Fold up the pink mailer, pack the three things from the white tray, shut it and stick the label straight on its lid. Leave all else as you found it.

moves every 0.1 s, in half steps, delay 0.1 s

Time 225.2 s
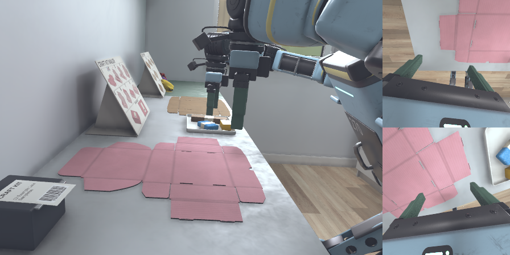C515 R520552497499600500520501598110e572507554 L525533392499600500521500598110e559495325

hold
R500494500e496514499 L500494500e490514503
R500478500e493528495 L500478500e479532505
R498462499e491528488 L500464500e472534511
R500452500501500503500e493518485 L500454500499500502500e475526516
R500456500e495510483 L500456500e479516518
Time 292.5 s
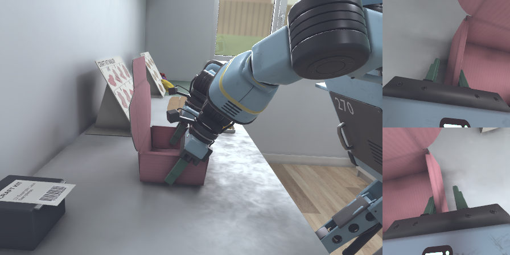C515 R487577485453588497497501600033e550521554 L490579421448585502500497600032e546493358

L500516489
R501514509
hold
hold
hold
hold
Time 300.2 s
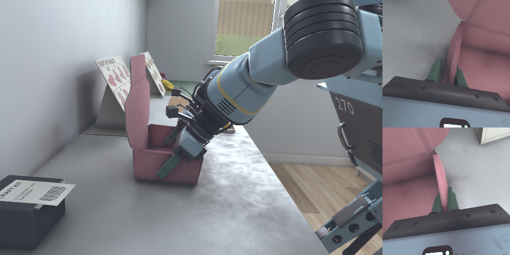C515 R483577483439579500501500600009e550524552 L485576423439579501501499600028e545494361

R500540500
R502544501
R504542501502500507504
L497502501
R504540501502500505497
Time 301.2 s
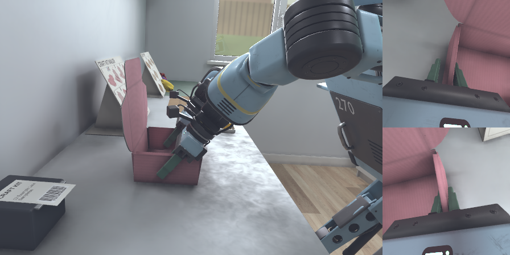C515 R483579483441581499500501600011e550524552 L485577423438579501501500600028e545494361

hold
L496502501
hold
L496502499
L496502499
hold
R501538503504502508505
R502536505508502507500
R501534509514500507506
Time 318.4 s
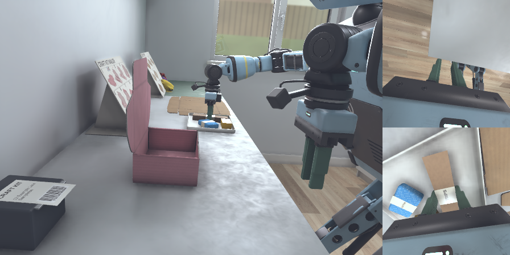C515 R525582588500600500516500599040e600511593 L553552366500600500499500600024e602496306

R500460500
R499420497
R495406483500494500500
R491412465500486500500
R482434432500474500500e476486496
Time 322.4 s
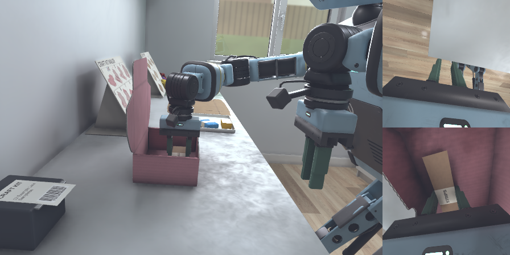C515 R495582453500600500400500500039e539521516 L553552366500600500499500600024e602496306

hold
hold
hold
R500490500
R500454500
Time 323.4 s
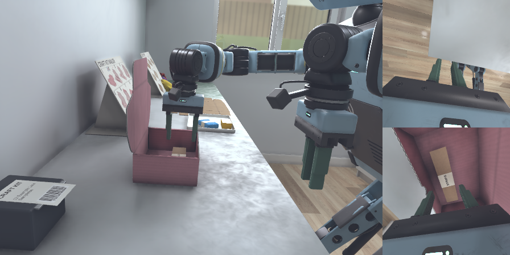C515 R496563457499600500400499506062e539511523 L553552366500600500499500600024e602497306

R546474608497544503500
R546474608497544503508
R546474608497544501500
R546476608497544501507
R545480610495544502500e569490597
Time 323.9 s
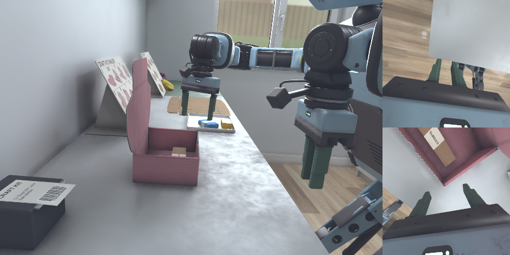C515 R508554485495600497410496544078e549509554 L553552366500600500499500600024e602497306

R545484610495544502503e579490594
R545490610497544503500e587494589
R547502611497544501500e594500581
R547510611497544501500e599502572
R545516610497544503500e607500564
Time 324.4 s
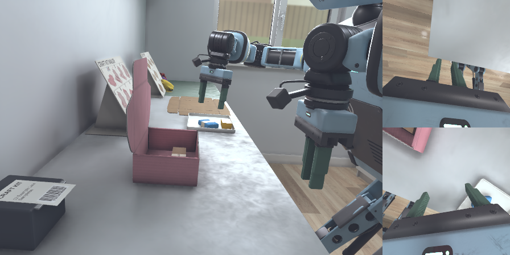C515 R520550516490599496436496577088e571507580 L553552366500600500499500600024e602496306

R545520610497544503500
R544522607497542503500
R544524607497542503500
R543524609497544503500
R546524608497544503500
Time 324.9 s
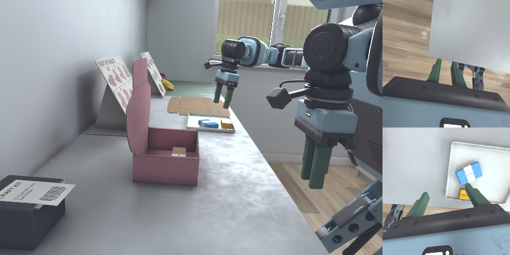C515 R532556546485599498473498596088e602507594 L553552366500600500499500600024e602497306

R542522600497540503500
R526514563499524502500
hold
R498500499500500500500
hold
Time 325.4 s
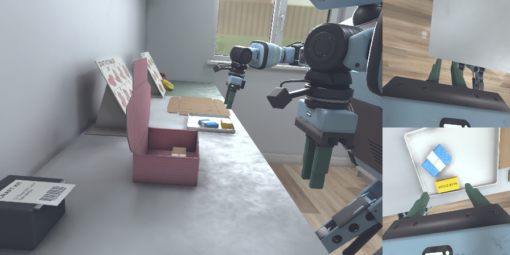C515 R540561567483598500501500600088e621504596 L553552366500600500499500600024e602497306

R499504502
R499534502
R497564501
R498578499
R500576500
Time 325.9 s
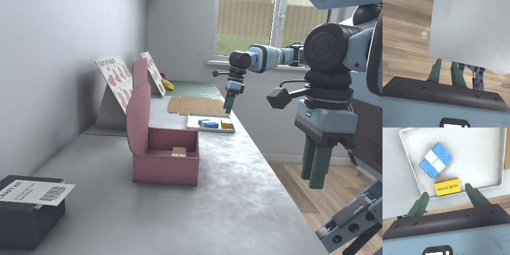C515 R540568567483598500501500600088e620504596 L553552366500600500499500600024e602497306

R500558500
R500538500500500500475
R500518500
hold
R500502500
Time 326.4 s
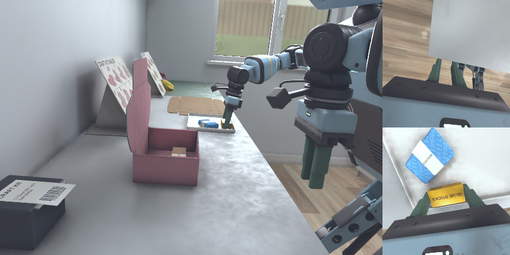C515 R540581567483598500501500600074e618506596 L553552366500600500499500600024e602497306

R500496500
R500464500
R499426497
R493412489
R484418475
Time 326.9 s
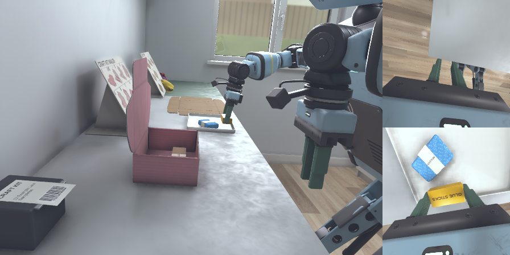C515 R539571566482598500501500600074e619504596 L553552366500600500499500600024e602497306

R464444447
R446472419
R439488405e391516484
R437494403
R437496403
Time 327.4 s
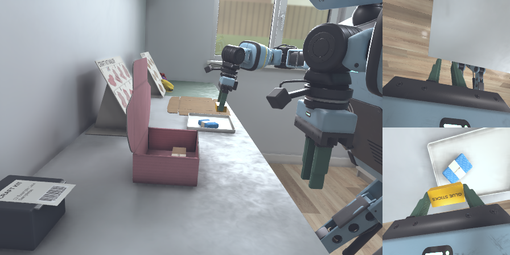C515 R527560547483599500501500600074e596508592 L553552366500600500499500600024e602497307

R437500403
R437498403
R437498403
R439498404
R437498403501500503500e412500426
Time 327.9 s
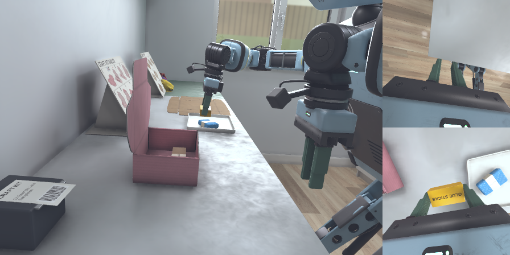C515 R510559520483599500501500600074e568512576 L553552366500600500499500600024e602497307

R437498403
R437496403
R439498404
R437498403
R437496403e447492400
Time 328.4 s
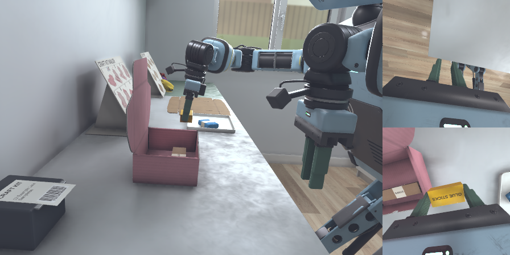C515 R494559492483599500501500600074e547512551 L553552366500600500499500600024e602497307

R437496403e457488397
R437496403e464490389
R442498409
R465500445
R487498483
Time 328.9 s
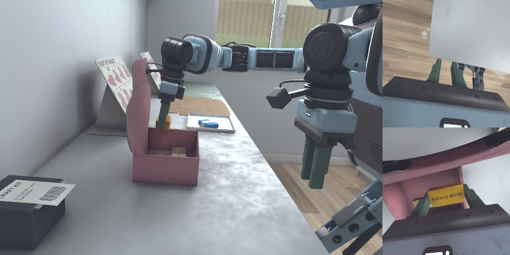C515 R478558466484599500501500600074e539509523 L553552366500600500499500600024e602496307

hold
hold
hold
hold
R500530500
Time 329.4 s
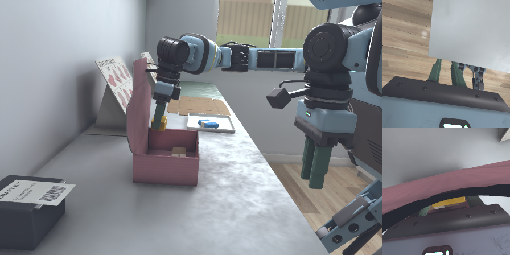C515 R477558466483598500501500600074e539509523 L553552366500600500499500600024e602496307

R500560500
R500572500
R500568500
R503562499
R503552499e501518496
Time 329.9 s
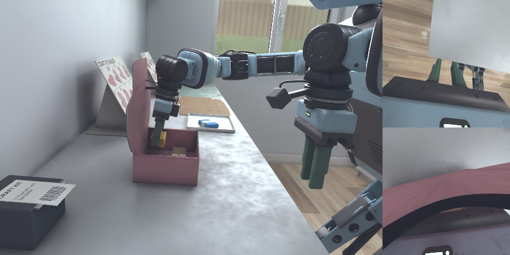C515 R477572466483599500501500600074e539517523 L553552366500600500499500600024e602496306

R500540500e501512496
R500528500500500500510
R500514500
hold
hold
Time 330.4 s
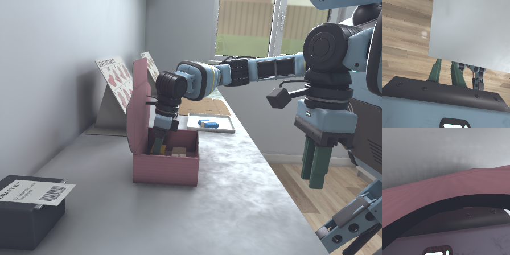C515 R477582466483599500501500600084e540521522 L553552366500600500499500600024e602496306

R500492500
R500458500
R501420503
R505408515500498500500
R514420533500494500503
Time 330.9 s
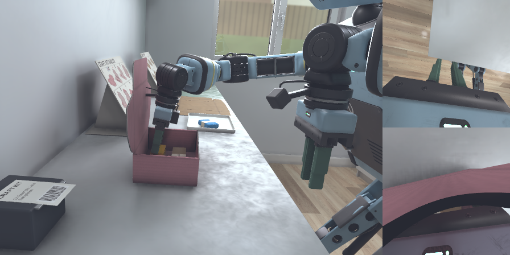C515 R477573466483598500501500600084e539517523 L553552366500600500499500600024e602496306

R530454564500490500500e513476577
R541484593500486500500e528490606
R547498606499482497500e540500612
R549500605499482497503e548502607
R549500605501484498500e555502601
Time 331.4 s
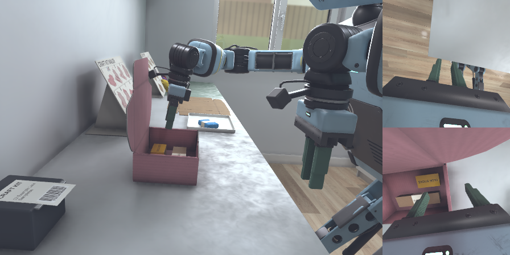C515 R486561485482598498490500599087e545512546 L553551366500600500499500600024e602497306

R547500604501484498500e561500595
R547500604500482500500e568498588
R547500604500482500504e573496582
R547500604499484497500e577496575
R547500604499484497500e580494567
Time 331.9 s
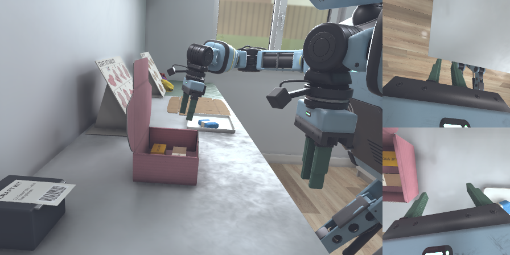C515 R498561514482598495474500596094e563512572 L553552366500600500499500600024e602496306

R548498602501484498500
R548500602501484498503
R545498604500484500500
R545498604500484500500
R547498604500484500500
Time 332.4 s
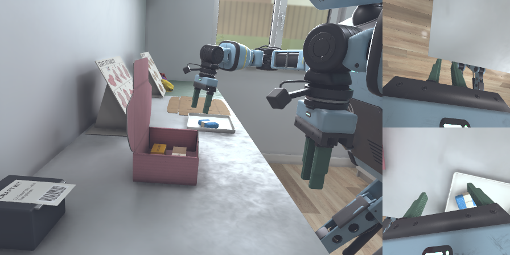C515 R511561543484598493459500591097e586510588 L553552366500600500499500600024e602497306

R544500597500484500500
R526498558
R508500518501498498503
hold
hold
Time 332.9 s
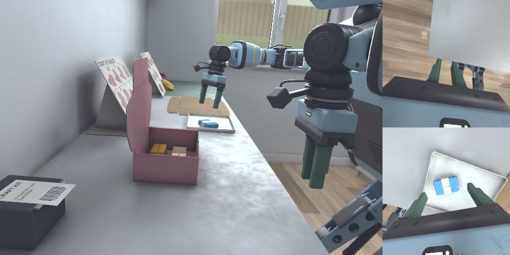C515 R520560563485598491450500586100e601508594 L553552366500600500499500600024e602497306

R500500500
hold
hold
R503534499
R505568498
R504580499
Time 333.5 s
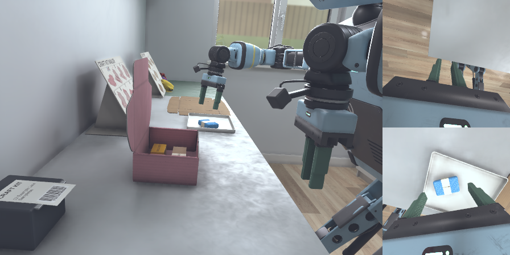C515 R520563562485598491450500586100e601508594 L553552366500600500499500600024e602496306

R501574498
R501558498
R500538500499500502473
R500518500
R502506501
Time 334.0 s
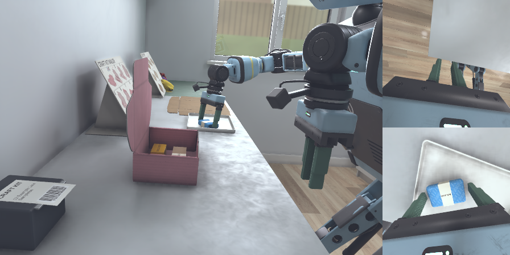C515 R520581562485598491450500586100e600512593 L553552366500600500499500600024e602496306

hold
R500492500
R500458500
R499422497
R493408483500502500500e494480500
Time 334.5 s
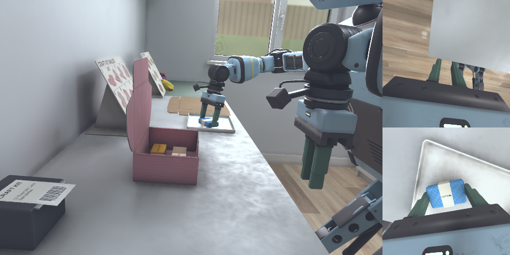C515 R520578562485598491450500586082e601511594 L553552366500600500499500600024e602496306

R486416463501506498500e474482495
R472446430501510498500
R462478399500512500500
R457492384502514501500
R457498384500516500500
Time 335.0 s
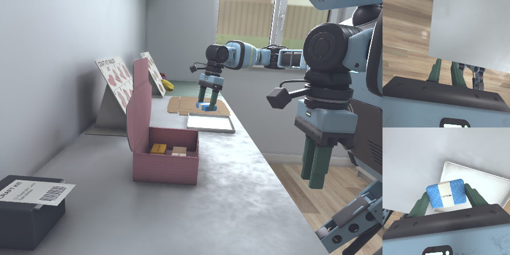C515 R515560547484598492456500590082e591509590 L553552366500600500499500600024e602497306

R456498386499514502500
R458498387500514500500e411506440
R457498384500516500500e409498429
R457498384500516500500
R456498386499514502500
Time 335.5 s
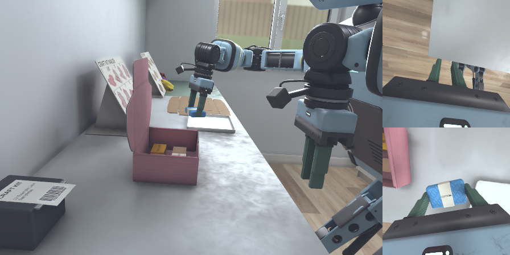C515 R503559515484599495470500595082e565511574 L553552366500600500499500600024e602497307

R458496387499514502500
R458498387499514502500
R457498384499514502500e440494395
R457498384499514502500e448490390
R457496384499516502500e456490382
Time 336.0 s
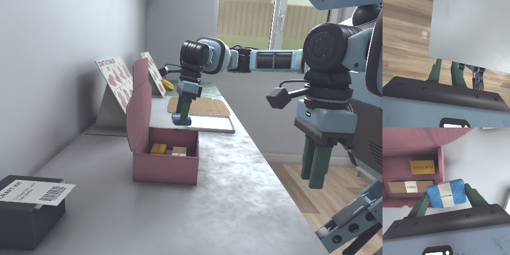C515 R492559483483599497483500599082e546511548 L553552366500600500499500600024e602497307

R458498387500516500500
R457498389499514502500
R459496396499512502500
R463496403501512503500
R473496428501510503500
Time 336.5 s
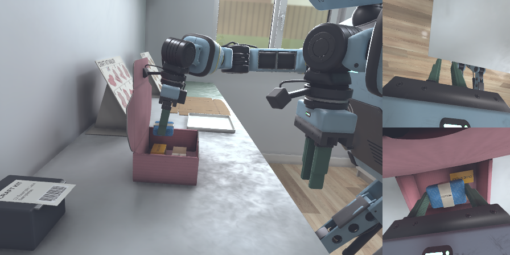C515 R481558452484599499497500600082e538510513 L553552366500600500499500600024e602497307

R486498467499504502500
hold
hold
hold
hold
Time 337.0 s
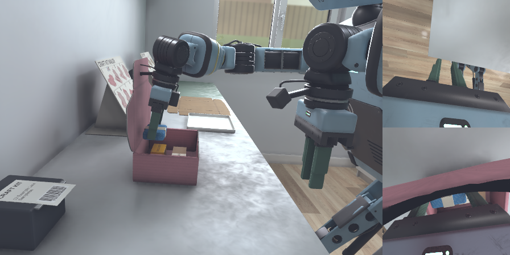C515 R478558443483598500502500600082e539509500 L553552366500600500499500600024e602497307

R500530500
R500562500
R500574500e503532497
R501568498500498500500
R503560497
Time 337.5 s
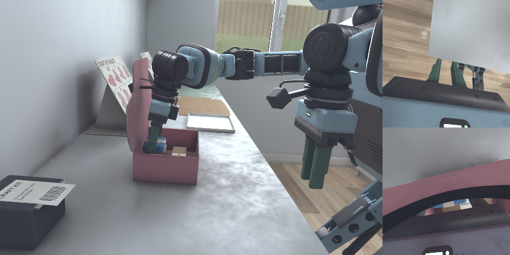C515 R478569442483599500502500600082e539514499 L553552366500600500499500600024e602497306

R503552499
R500538500
R500528500500500500512
hold
R500504500
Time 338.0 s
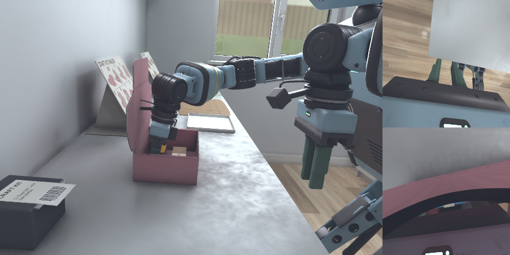C515 R478582442483599500501500600085e541521498 L553552366500600500499500600024e602497306

hold
R500494500
R498460499
R499426502
R506412502e491450518
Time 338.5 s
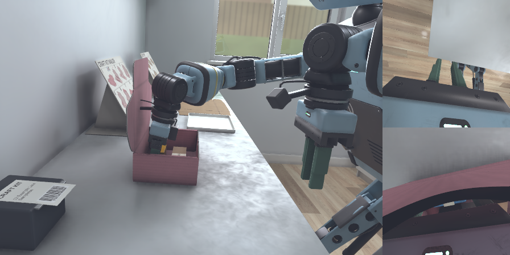C515 R478576442483598500501500600094e540517499 L553552366500600500499500600024e602497306

R515412499
R540420500
R561434501
R544462503
R515488501
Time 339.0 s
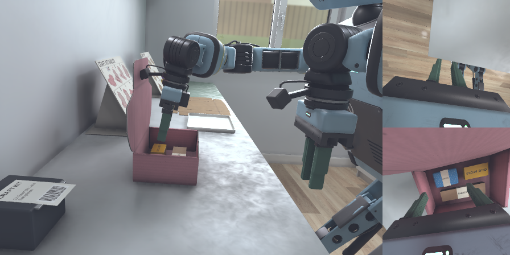C515 R486556442482598500501500600094e538508507 L553552366500600500499500600024e602497306

hold
hold
hold
R502500501 B504504495
B508509489
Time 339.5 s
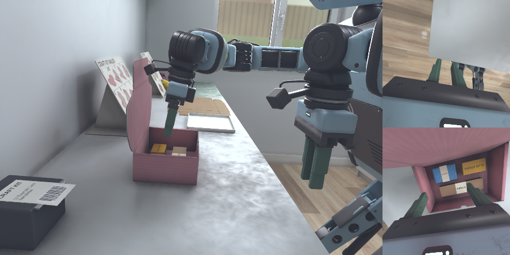C515 R488555442483599500501500600094e538508508 L553552366500600500499500600024e602497306

B510510487
B507507492
hold
hold
hold
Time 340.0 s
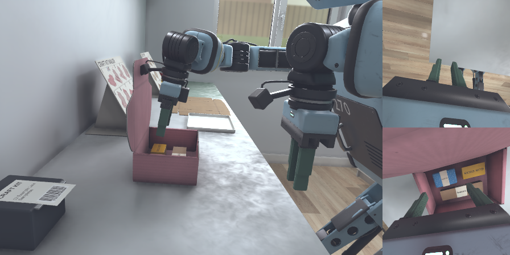C515 R484555443483599501504500600094e536508507 L547552365500600500502500600024e594497304

hold
hold
hold
hold
R491456507500500506489 L465468519501478496504
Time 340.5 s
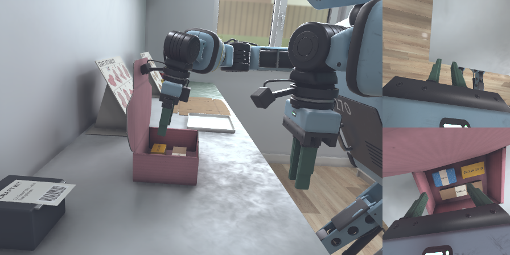C515 R484555443483599501504500600094e536508507 L547552365500600500502500600024e595497304

R481412512500498511479 L431436537504458495507
R477394517500498513500 L419424547505452493500
R479398516500500513484 L422426546505450493503e428442551
R480394514502500513500 L422426544505450493500e435442555
R479396516502498513491 L420428543504452495503
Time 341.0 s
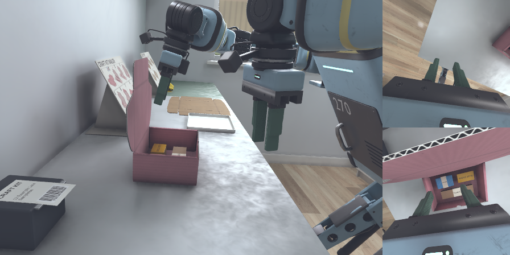C515 R480534447474597500503501600063e537497509 L531536374504600504467498594034e579485313

R474398518501498515500e511442500 L417434547504450495500
R467404526501498515496e513442500 L411440551505448493500
R452428540501498515500 L406456553505448493500
R439458550500500513500 L401476556505446493503
R457480536499500508500 L397496556504446495500e439490586
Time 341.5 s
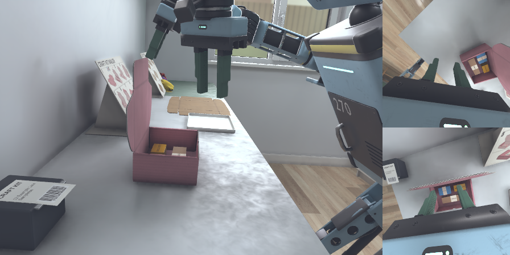C515 R471508454461592501501500600050e539483509 L508519388508599511426498568037e561474331

R485494512 L397514556504448495500e442500590
L399524555504450495500
L402530552504452495500
L419528543503462497500
L437522533501472498500
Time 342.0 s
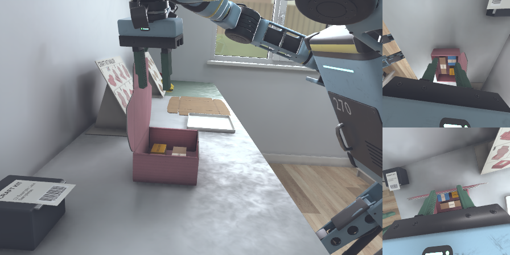C515 R466505458458591500501500600050e540482510 L478522405507598520402503521040e542478363

L448518526501474498500
L453516523503476499500
L469512514500486500500
hold
L499500497499500502500
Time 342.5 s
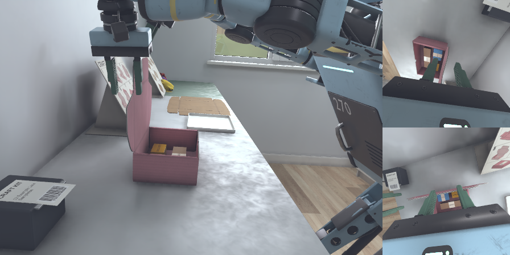C515 R466505458458591500501500600050e540482510 L466526411505597522400505502040e537484379

hold
hold
R498518499
R496532499500502500500
R498530499
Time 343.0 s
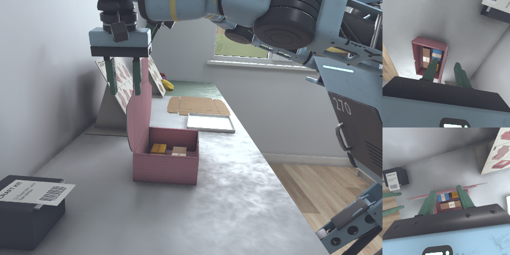C515 R466508458458591500501500600050e539484510 L466526411505597522400504503040e538484378

R503520499
R518520498
R532524499
R540530500
R541540498
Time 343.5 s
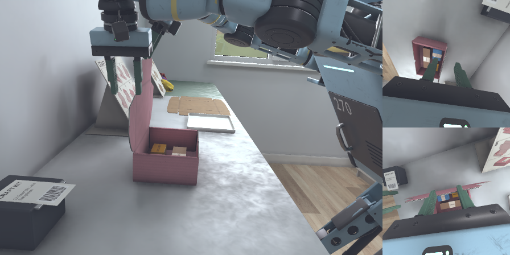C515 R470509458456590500502501600050e539485515 L467526411504597522400504503040e538484378

R541550498
R537560498e498526529
R530560498e499524525
R524556498e499522521
R516560497e498528512
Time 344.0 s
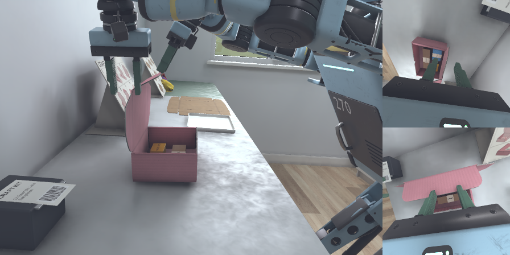C515 R480519457457590500503501600050e539490523 L466526411505597522400504503040e538484378

R504558499
R494560500
R487556502
R489534502
R497510501
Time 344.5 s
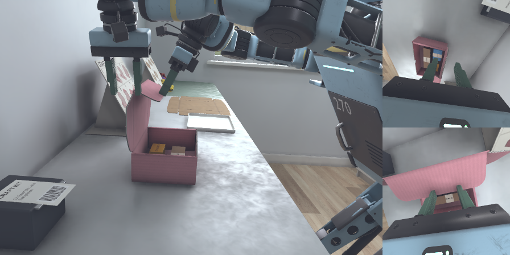C515 R481533457457590500502501600050e538498525 L466526411505597522400504503040e538484378

R506478500
R513452500
R511438500
R504434499
R506436500
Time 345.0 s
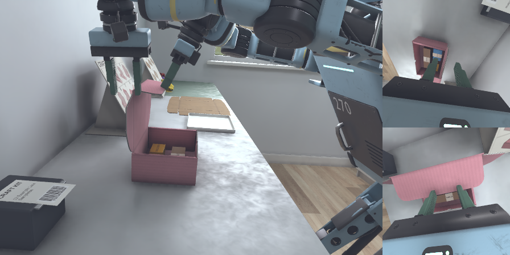C515 R483524457457590501502500600050e539493524 L466526411505597522400504503040e538484378

R511438504500496500500e506464500
R506452525503480499500e509474522
R495470549504464495496e513492547
R489492571505450493500e515510565
R488504581505442491500e519518571
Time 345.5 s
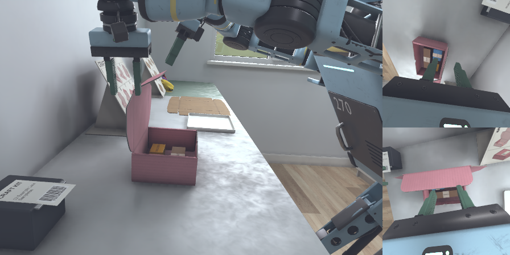C515 R484512463459591496487499599046e541488529 L466526410505597522400504503040e538484378

R489510583505440491500e519520564
R490512581505440491495e520522556
R489510577505438493500e516516544
R485516571505438493500e509514527
R479522558505440491500e499508504
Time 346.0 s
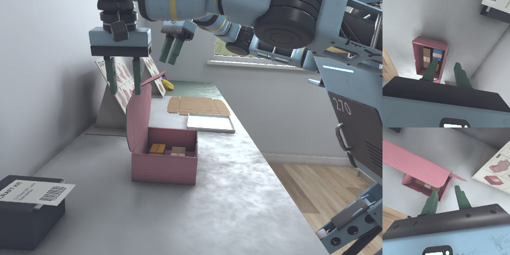C515 R481514485473594481436497576041e546493546 L466526411505597522400504503040e538484378

R472526543505440491500
R465530526506438494500
R462532518506440494500
R466532511506448496500
R469526508504458495500
